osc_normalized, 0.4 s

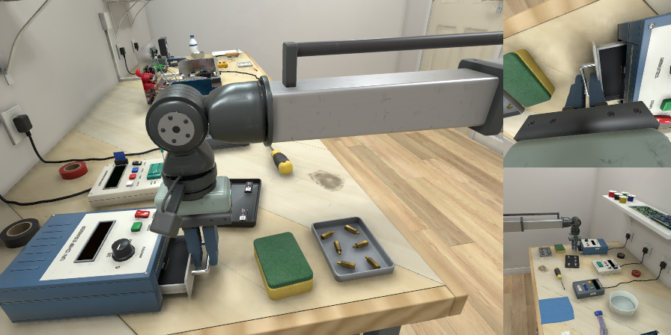R 775 675 29, 0 0 -100, 78 63 0, 13. Camera 498 894 365, 55 -68 -49, -80 -60 -7

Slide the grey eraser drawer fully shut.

[0.136, 0.117, 0.000, 0.000, 0.000, 0.000, 0.73]
